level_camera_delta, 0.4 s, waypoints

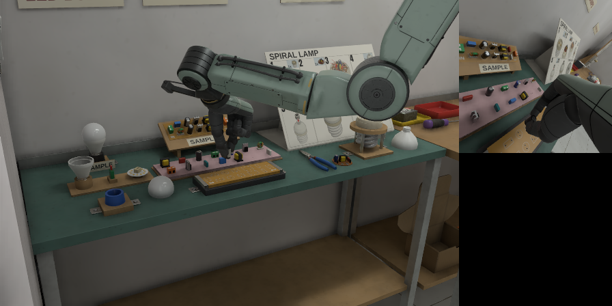R -1 388 1009, 3 100 8, 56 -8 82, 2, tips 20 41 149, 22 71 150, 8 54 76, -14 52 67. Base. Camera 472, 0 37 93, 100 -1 0

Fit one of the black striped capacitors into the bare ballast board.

R495525490498511499498t502511497i501490497m500500500r500500500 B500500500
